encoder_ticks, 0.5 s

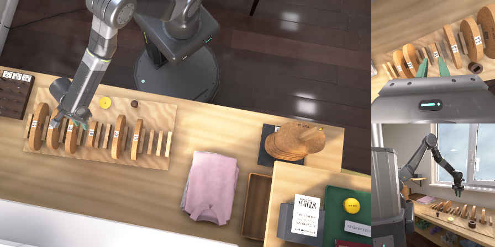R joints 77 48 79 15 40 -24, 163 -580 217, 21 -20 -96, -88 -46 -10, 26. Torso joints 533. Base. Camera 623 -439 1478, -16 14 -98, 62 78 1
2927,2589,2947,2216,2507,1772,26,533,0,0,2048

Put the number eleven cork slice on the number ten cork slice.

2999,2744,2680,2084,2731,1643,26,533,0,0,2048
